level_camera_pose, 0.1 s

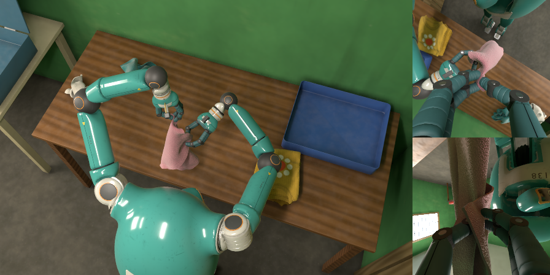R -125 1474 735, -72 34 -61, 65 -1 -76, 0, tips 0 -6 142, 12 7 144, -12 8 145. L -168 1288 747, 12 99 -5, -99 11 -12, 0, tips 0 5 142, 12 -9 145, -12 -8 145. Base. Camera 1775, -3 89 46, 100 3 0
R469869434428534439565499424000t500500500i500500500m500500500 L458822437512599495401511488000t500500500i500500500m500500500 B500500500

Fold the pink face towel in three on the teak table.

R473866435427543447558498419000t500515491i500487493m500485493 L458822437511599496403510480000t500484491i500515493m500515493
